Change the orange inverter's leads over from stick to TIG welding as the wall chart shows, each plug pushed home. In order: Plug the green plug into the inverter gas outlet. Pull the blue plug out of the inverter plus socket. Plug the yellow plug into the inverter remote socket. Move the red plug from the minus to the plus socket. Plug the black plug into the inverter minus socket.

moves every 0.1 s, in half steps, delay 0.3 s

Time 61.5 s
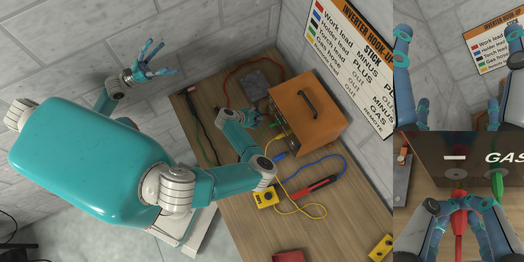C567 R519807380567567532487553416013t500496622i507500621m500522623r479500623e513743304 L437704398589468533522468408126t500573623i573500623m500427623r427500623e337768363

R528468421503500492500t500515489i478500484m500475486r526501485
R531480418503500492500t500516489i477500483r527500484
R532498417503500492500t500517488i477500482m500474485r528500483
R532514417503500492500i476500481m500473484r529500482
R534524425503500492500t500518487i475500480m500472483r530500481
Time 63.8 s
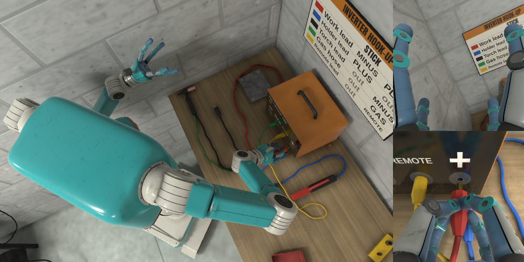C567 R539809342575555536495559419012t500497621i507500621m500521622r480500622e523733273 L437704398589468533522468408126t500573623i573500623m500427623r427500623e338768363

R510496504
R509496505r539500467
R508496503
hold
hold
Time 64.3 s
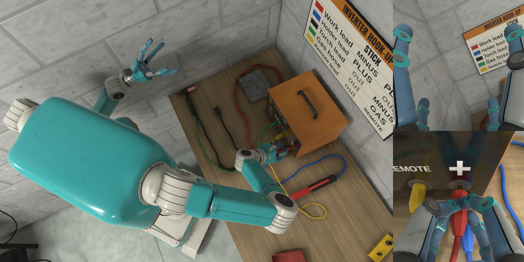C567 R541808344575556537496559419011t500497621i507500621m500521622r480500622e524733273 L437704398589468533522468408126t500573623i573500623m500427623r427500623e338768363

R511498506
R516496508
R519496509
R524498511m500462472
R527498513
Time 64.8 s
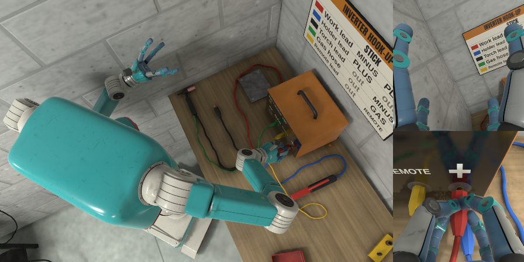C567 R542808344574556537496559419011t500497621i507500621m500521622r480500622e524732274 L437704398589468533522468408126t500573623i573500623m500427623r427500623e338768363

R530498515t500524479m500462470r538500469
R527498513
hold
hold
R524498511i467500467m500462471r538500470
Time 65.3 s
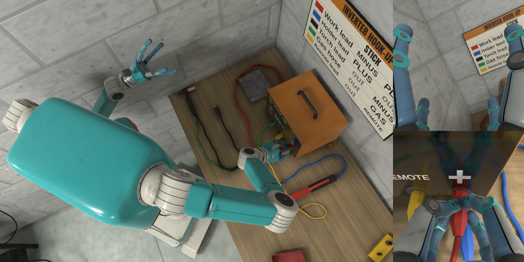C567 R543808345574557536495558419011t500497621i507500621m500521622r480500622e525732274 L436704397589468533522468408126t500573623i573500623m500427623r427500623e337768363

R519498509t500513488i477500480m500470481r530500480
R516498506t500492499i501500497m500490495r509500495
R510498504t500479502i521500502m500507501r492500501
R504496500t500475503i523500503m500509501r489500501
R499496498t500480504m500510502r489500502
R493496494t500490501m500507501r492500501
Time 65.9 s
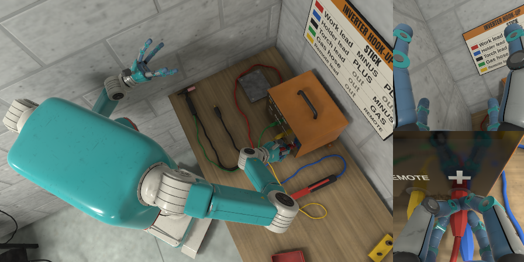C567 R544808345574556537495558419015t500494619i508500619m500522622r479500622e525732274 L437704398589468533522468408126t500573623i573500623m500427623r427500623e337768363

R490494496m500502500r498500500
R491492495
R489488494
R485478491m500499500r501500500
R478470490500498500500
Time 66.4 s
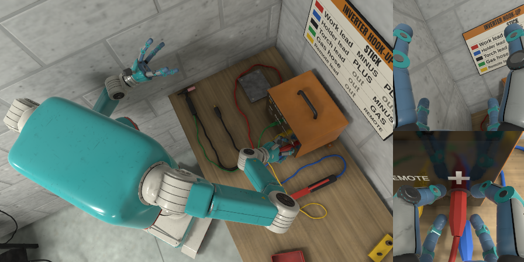C567 R543808344575555537496559419048t500471623i529500623m500531623r469500623e525732273 L437704398589468533522468408126t500573623i573500623m500427623r427500623e338768363

R467464494500494500500
R458460503498488501500t500497500i503500500m500503500r498500500
R448464520496478502500m500503500
R437472537494466500500
R429482554494456500500m500501500
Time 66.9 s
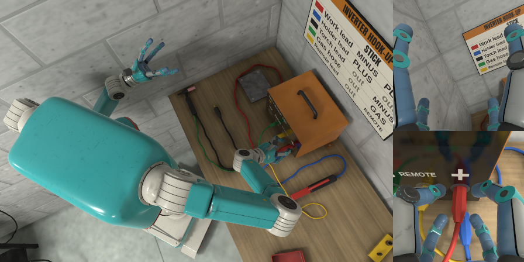C567 R537801343573556539499559419047t500470623i530500623m500530623r470500623e526728270 L437704398589468533522468408126t500573623i573500623m500427623r427500623e338768363

R425488564493450503500
R424494567493446503500
R423496569493446503500
R423496569493446503500
R424496571493446503500
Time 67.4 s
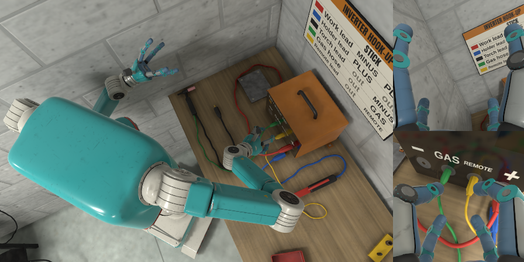C567 R518795357553560560529554421052t500467623i533500623m500533623r468500623e528726277 L437704398589468533522468408126t500573623i573500623m500427623r427500623e338768363

R424498571490446502500
R423500569490444502500
R427506568493444503500
R430518566493446503500
R435532562493448503500
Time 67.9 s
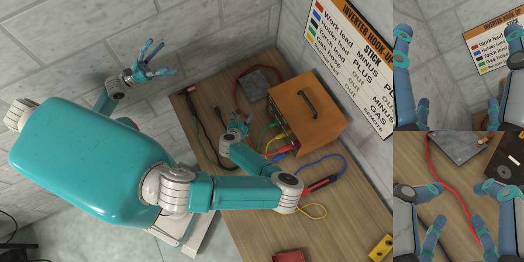C567 R496796377516566573564550441052t500467623i533500623m500533623r467500623e529724293 L437704398589468533522468408126t500573623i573500623m500427623r427500623e338768363

R439542556493452503500e474484598
R450544545493462503500e468490589
R461538536494472502500e467498570
R473528522498482501500e474504546
R484514513500492500500
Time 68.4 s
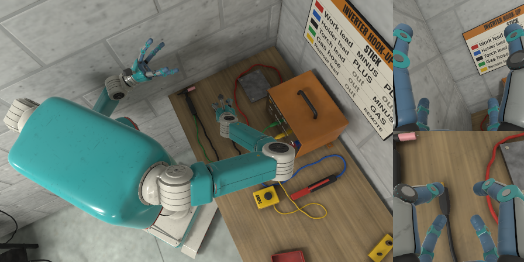C567 R477805394479571567584549475052t500467623i533500623m500533623r467500623e523721316 L437705398589468533522468408126t500573623i573500623m500427623r427500623e338768363

R493504505
hold
R499498498
hold
R499500498
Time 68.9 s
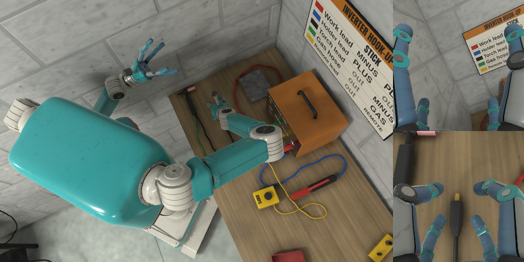C567 R472810398471572563586549483052t500467623i533500623m500533623r467500623e519722323 L437704398589468533522468408126t500573623i573500623m500427623r427500623e338769363

R500506496
R499514492498502501500
R498526490
R500534489500502500500
R501532491
R500524496500502500500
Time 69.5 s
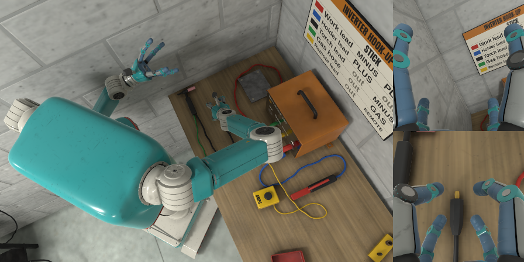C567 R472813397471572563585549482052t500467623i533500623m500533623r467500623e518725322 L437704398589468533522468408126t500573623i573500623m500427623r427500623e338769363

R499516498
R500510500
hold
R499502498
Rt500504500i496500500m500497500r503500500
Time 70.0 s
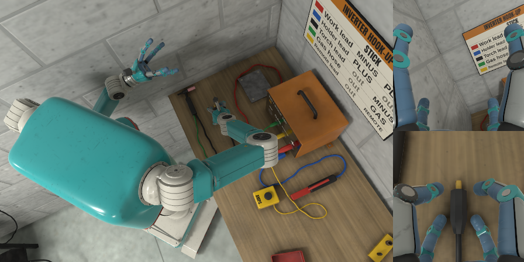C567 R472821396472572563585549481052t500467623i533500623m500533623r468500623e516730320 L437704398589468533522468408126t500573623i573500623m500427623r427500623e338769363

Ri495500500m500496500r504500500
Rt500504500r504500500
Rt500504500i495500500m500496500r504500500
Rt500504500i495500500r504500500
Rt500504500i495500500m500497500
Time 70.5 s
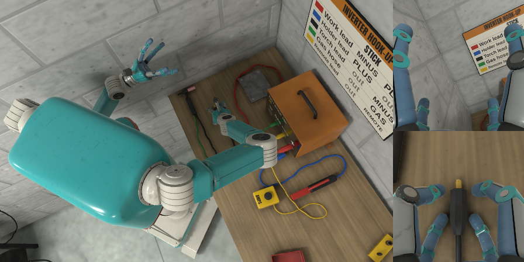C567 R472821396472572563585549481044t500471623i529500623m500528622r472500623e515731320 L437704398589468533522468408126t500573623i573500623m500427623r427500623e338769363

Rt500504500i495500500m500497500r504500500
Rt500504500i495500500m500497500r504500500
Rt500504500i495500500m500496500
Rt500504500i495500500m500501500r499500500
Rt500504500i495500500r499500500
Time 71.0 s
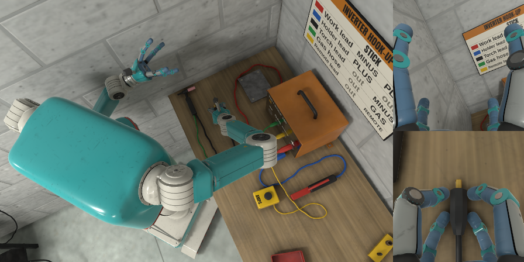C567 R472821396472572563585549481035t500477623i522500623m500525623r476500623e515731320 L437704398589468533522468408126t500573623i573500623m500427623r427500623e338769363

Rt500504500i495500500m500502500
Rt500504500i495500500
Rt500504500i495500500
Rt500504500i495500500
Rt500504500i495500500
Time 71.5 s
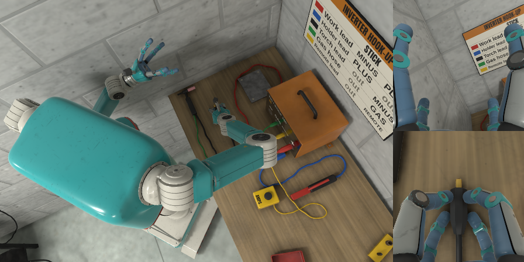C567 R472821396472572563585549481030t500483623i516500623m500526623r476500623e515731320 L437704398589468533522468408126t500573623i573500623m500427623r427500623e338769363

Rt500504500i494500499
Rt500504500i499500499
Rt500504500i500500499
Rt500505497i489500494m500492497r509500497
hold
Rt500505497i488500495m500491497r509500497
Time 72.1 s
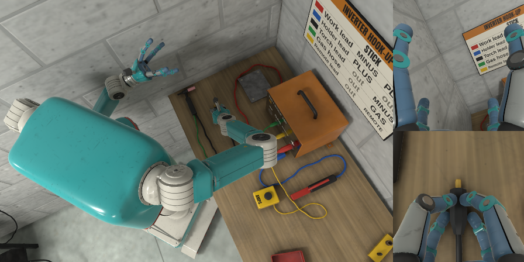C567 R472821396472572563585549481022t500490623i511500623m500525623r477500623e515731320 L437704398589468533522468408126t500573623i573500623m500427623r427500623e338769363

Rm500493498
Rt500504498i488500495m500492498r510500497
Rt500505497i487500493m500491497r512500495
Ri486500492m500490496r513500494
R499494498t500505497i485500491m500489495r515500493
R499488498t500506497i484500491m500487495
R503474497502504499500t500507496i484500490m500486494r516500493
R507462495502510499500i484500490m500486494r517500492
R515452494502522499500t500507495i483500488m500485493r519500491
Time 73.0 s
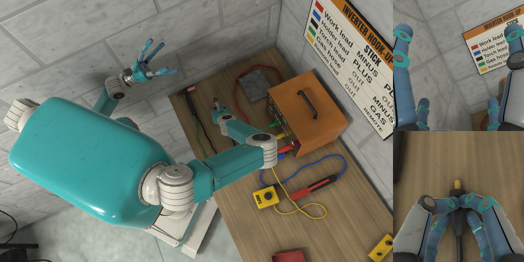C567 R472820396472572563585549481015t500494620i507500622m500522622r478500622e516730320 L437704398589468533522468408126t500573623i573500623m500427623r427500623e338769363

R521446489504534498500t500508495i482500487m500484492r520500490
R528444484506544498500t500509495i481500487m500483492r521500490
R534442483506552498500t500509494i480500486m500481491r522500489
R540448481506556498500t500510494i479500485m500480490r523500488e507514465
R543458480507556497500t500511493i478500484m500479489r524500487e500520470
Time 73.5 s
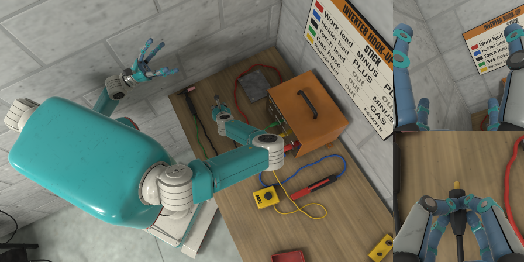C567 R476809394487571569580549465013t500495620i506500622m500521622r478500622e521726314 L437704398589468533522468408126t500573623i573500623m500427623r427500623e338769363

R551470476507556497500t500511492i477500483m500478488r525500486e495522478
R556480479507558497500t500512492i476500482m500477488r526500485
R559494475506558498500t500513491i475500481m500476487r527500484
R559502475506558498500i474500480m500475486r528500484
R560512477507558497500t500514490i474500479m500474485r529500483
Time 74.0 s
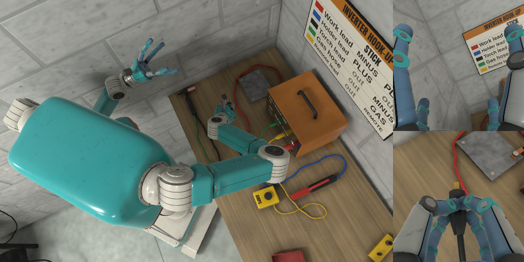C567 R490798389527566570553550432013t500495620i506500622m500521622r479500622e522730307 L437704398589468533522468408126t500573623i573500623m500427623r427500623e337768363

R558520478507556497500t500515489i473500477m500473483r530500481
R555526481506552498500i472500476r531500480
R550528485506548498500t500516488i471500475m499472482r532499479
R540526492504536498500t500517487i470500474m499471481r533499478
R531520496504524498500i470500473m499470480r534499477
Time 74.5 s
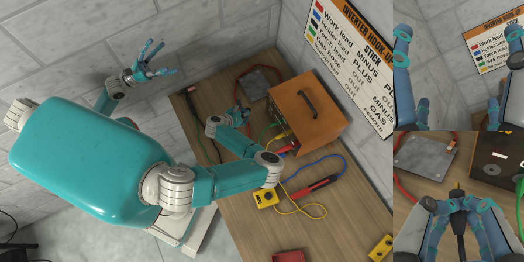C567 R507801383561561550513554417012t500495620i506500622m500520622r479500622e516739307 L437704398589468533522468408126t500573623i573500623m500427623r427500623e338768363

R520514500502514499500t500518486i469500471m499469479r535499476
R512508502t500518485i468500470m499468478r536499475
Rt500516488i471500475m499471482r532499479
Rt500517487i470500473m499470480r533499477
Rt500519485i468500469m499467477r536499474
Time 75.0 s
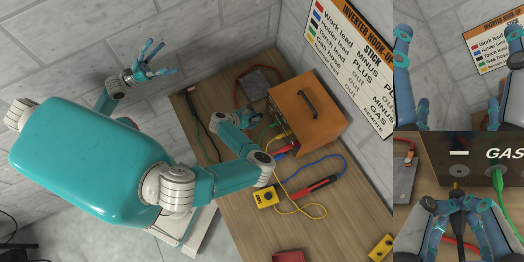C567 R516808382573559534492557418012t500495620i506500622m500520622r479500622e511743309 L437704398589468533522468408126t500573623i573500623m500427623r427500623e338768363

Rt500521482i466500464m499465473r539499470
R500498500i465500464m499464473r539499469
R507498501502504499500m499464473r539499469
R512498504501510497500m499464473r539499469
R516498506501510497500m500464472r539500470
R516498506501508497500
R514498507
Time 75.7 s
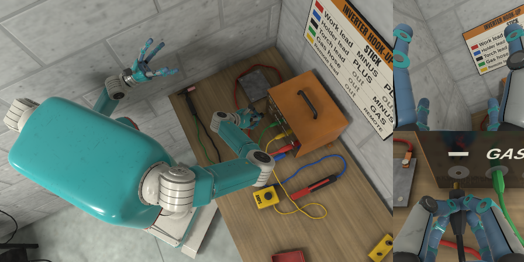C567 R518808382574559533491557419012t500496619i505500622m500520622r479500622e511743310 L437704398589468533522468408126t500573623i573500623m500427623r427500623e338768363

R511496506
R511496506
R512496504
R508498503
hold
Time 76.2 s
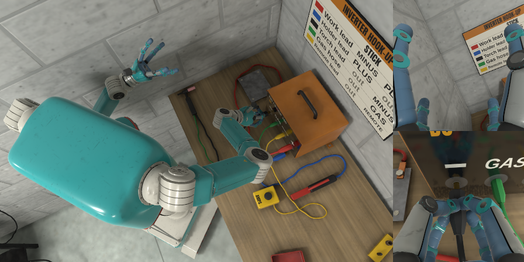C567 R522808384576557530488558419012t500496619i505500622m500520622r479500622e510743312 L437704398589468533522468408126t500573623i573500623m500427623r427500623e338768363

hold
R510498504
R516496506
R518496507
R524498510
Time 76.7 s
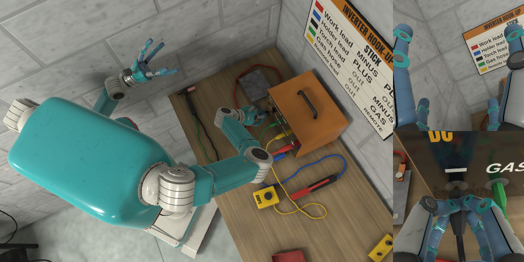C567 R523809385576557529488558419011t500496619i505500622m500520622r479500622e510743312 L437704398589468533522468408126t500573623i573500623m500427623r427500623e338768363

R529498512
R530498514
R526498511
hold
hold
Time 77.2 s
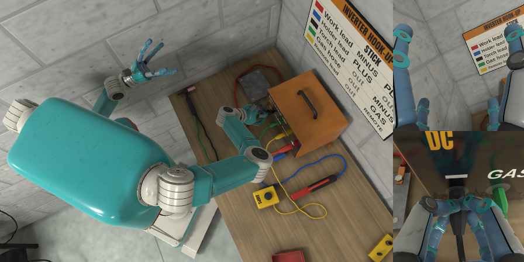C567 R525808386576558529488557419011t500496619i505500621m500520622r479500622e510742313 L436704398589468533522468408126t500573623i573500623m500427623r427500623e337768363

R524498510t500520483i466500465m500464473
R521498509t500511491i476500479m500472483r530500481
R516498506t500491501i501500496m500492496r510500495
R510498502t500478504i522500501m500508501r494500500
R504496500t500477505i524500503m500510502r491500502
R498496496t500481504m500510502r490500502
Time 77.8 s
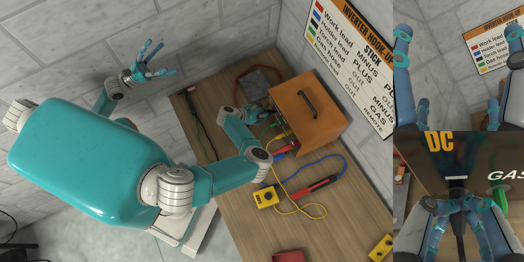C567 R525808386576558529488557419012t500496619i506500621m500520622r479500622e511742312 L436704398589468533522468408126t500573623i573500623m500427623r427500623e337768363

R493496494t500491501
R493496494i505500500m500502500r498500500
R493494494
R491492495m500499500
R489486494
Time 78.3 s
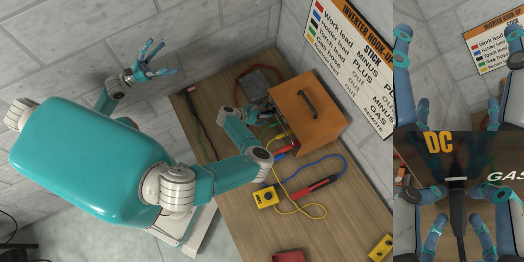C567 R525808385576557530488558419047t500471623i529500623m500531623r469500624e511742312 L437704398589468533522468408126t500573623i573500623m500427623r427500623e338768363

R485478491
R480468489
R475460487499500503500
R470450486499498507500
R470442485496496510500t500496500i504500500m500504500r496500500
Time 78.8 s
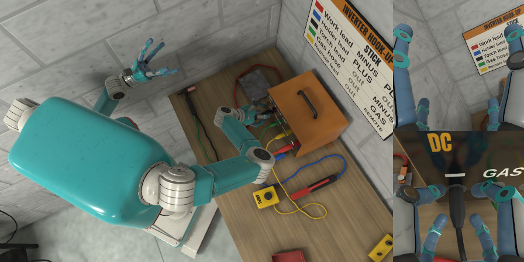C567 R522805384576557530488558419047t500470623i530500623m500530623r469500623e512741311 L437704398589468533522468408126t500573623i573500623m500427623r427500623e337768363

R471436484492494516500t500487500i513500500m500513500r488500500
R474432485490494524500t500484500i516500500m500516500r484500500
R478436488489494524500
R481446491490494522500
R486462493494496516500
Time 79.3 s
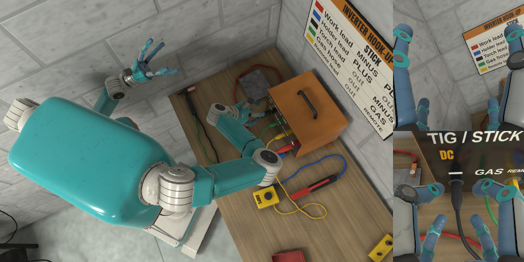C567 R514790380568567529485553416061t500463623i536500623m500536623r464500623e519734307 L437704398589468533522468408126t500573623i573500623m500427623r427500623e337768363

R491474495496498510500
hold
hold
hold
hold
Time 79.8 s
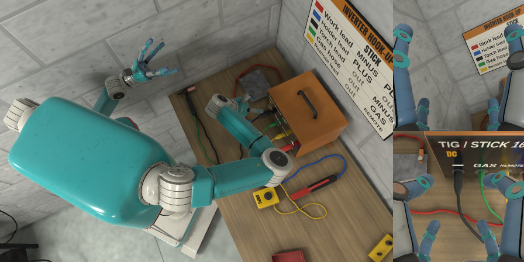C567 R510780378556579527480544412080t500454623i546500623m500546623r453500623e523729306 L437704398589468533522468408126t500573623i573500623m500427623r427500623e337768363

hold
hold
hold
hold
hold
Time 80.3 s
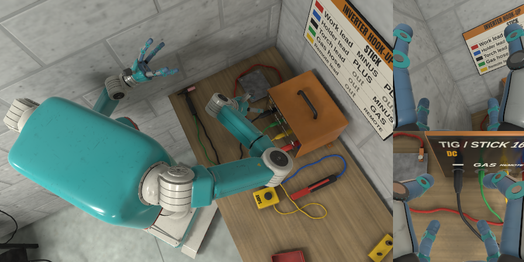C567 R510780378556579527480544412080t500454623i546500623m500546623r453500623e523729306 L437704398589468533522468408126t500573623i573500623m500427623r427500623e337768363

R499496498
hold
hold
